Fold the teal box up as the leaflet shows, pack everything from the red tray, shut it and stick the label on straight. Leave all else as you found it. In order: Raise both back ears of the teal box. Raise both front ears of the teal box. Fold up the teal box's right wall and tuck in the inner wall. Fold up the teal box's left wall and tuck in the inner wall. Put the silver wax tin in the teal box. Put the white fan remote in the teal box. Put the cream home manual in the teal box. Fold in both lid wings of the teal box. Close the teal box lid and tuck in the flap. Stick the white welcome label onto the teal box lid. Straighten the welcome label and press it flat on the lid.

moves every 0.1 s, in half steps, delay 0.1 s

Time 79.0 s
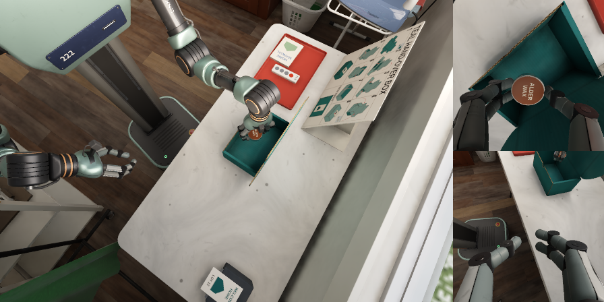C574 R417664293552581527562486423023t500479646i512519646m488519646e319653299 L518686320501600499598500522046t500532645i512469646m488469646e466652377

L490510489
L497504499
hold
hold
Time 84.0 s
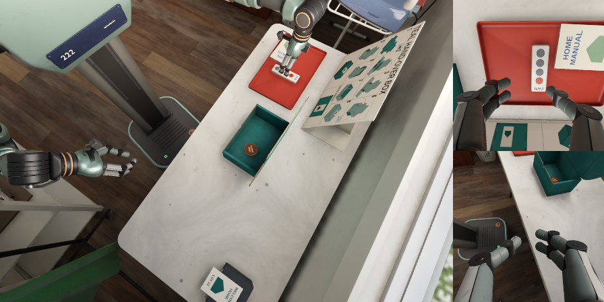C574 R417664294552581527562485423023t500479646i512519646m488519646e319652299 L559691398498600498558502582057t500538645i512463646m488463646e494640443

L509502520
hold
L498498501500500500500
L497498499
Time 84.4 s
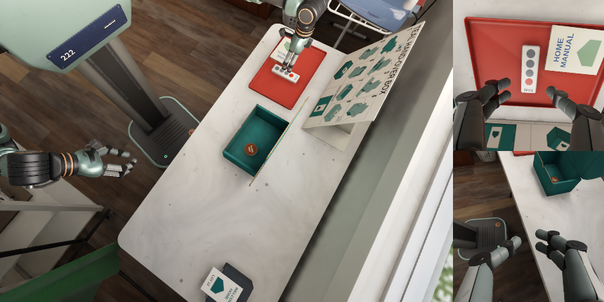C574 R417664294552581527562486423023t500479646i512519646m488519646e319653299 L561692401499600499555501584057t500538645i512463646m488463646e495638446

hold
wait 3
L496498499
L495498498
hold
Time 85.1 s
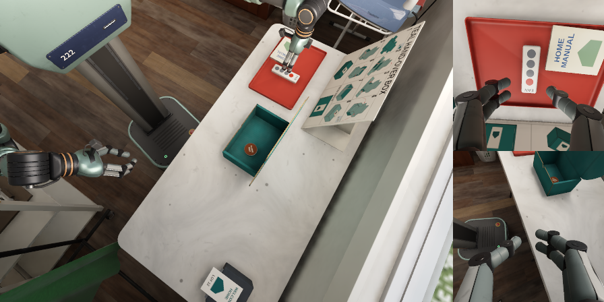C574 R417664294552581527562486423023t500479646i512519646m488519646e319653299 L561692401499600499555501584057t500538645i512463646m488463646e495638446

hold
hold
L499520503
L498544505
L496562506
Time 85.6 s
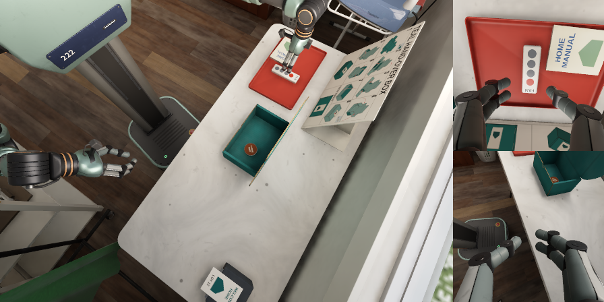C574 R417664294552581527562485423023t500479646i512519646m488519646e319653299 L561694401499600499555501584057t500538645i512463646m488463646e494639445

L497564503500502500500
L496554501
L498540501
L498530501
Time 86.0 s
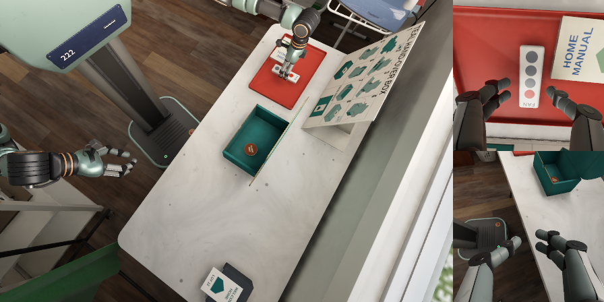C574 R417664294552581527562486423023t500479646i512519646m488519646e319653299 L560707402498600499555502583057t500538645i512463646m488463646e492644442

L498524501
L498512501
hold
L498500501
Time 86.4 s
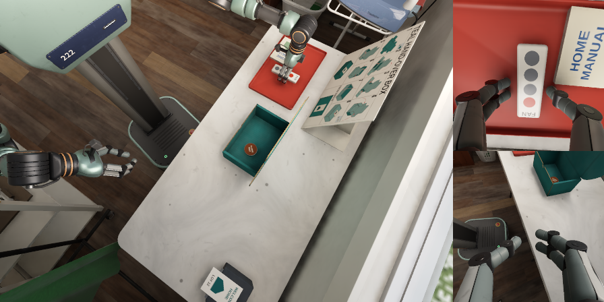C574 R417664294552581527562485423023t500479646i512519646m488519646e319652299 L560712402499600499555502583057t500538645i512463646m488463646e491645440

Lt500496500i500504500m500504500
Lt500488500i500512500m500512500
hold
Lt500488500i500512500m500512500
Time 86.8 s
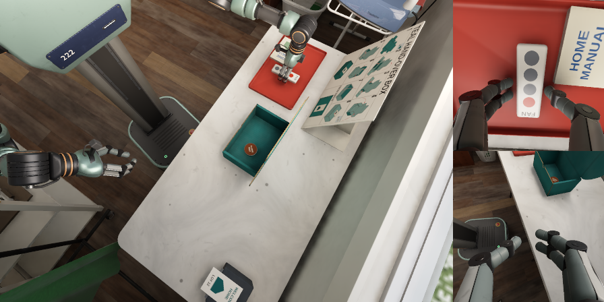C574 R417664294552581527563486423023t500479646i512519646m488519646e319653299 L560712402499600499555501583045t500532645i512470646m488470646e491645440

Lt500497500i500501500m500502500
Lt500490497i500506498m500506498
Lt500481493i500512496m500512496
Lt500479492i500515495m500515495
Lt500478492i500517495m500517495
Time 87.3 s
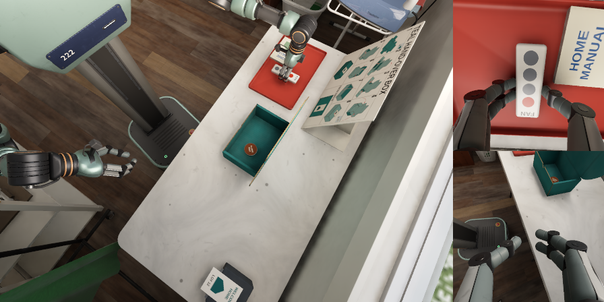C574 R417664294552581527562486423023t500479646i512519646m488519646e319653299 L560712402499600499555501583037t500528645i512474646m488474646e491645440

Lt500479493
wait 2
L498470501
L497438499
L492404488
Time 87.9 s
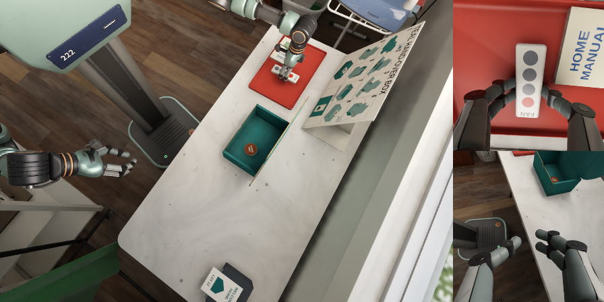C574 R417664294552581527562486423023t500479646i512519646m488519646e319653299 L560710401499600499555502583036t500527645i512474646m488474646e491645440

L478390467
L454406429
L436434395500502500500
L425460376
